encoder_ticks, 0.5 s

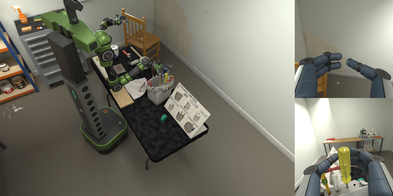R joints 17 0 115 -72 -57 150, 423 -559 390, -34 -94 -1, -94 34 0, 24, tips 0 -20 145, 12 21 146, -12 21 146. L joints 22 38 64 88 -75 10, 845 326 427, 97 -23 3, -23 -97 -2, 9, tips 0 14 129, 12 -12 130, -12 -13 131. Torso joints 660. Base. Camera -612 -1259 1565, 48 42 -77, 66 -75 -1
2237,2046,3355,1228,1399,3756,24,0,-20,145,12,21,146,-12,21,146,2297,2481,2775,3047,1193,2162,9,0,14,129,12,-12,130,-12,-13,131,660,0,0,2048

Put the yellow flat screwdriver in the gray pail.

2236,2028,3305,1185,1417,3835,9,0,-3,138,12,3,139,-12,3,139,2297,2481,2775,3048,1193,2162,9,0,14,129,12,-13,130,-12,-12,131,660,0,0,2048
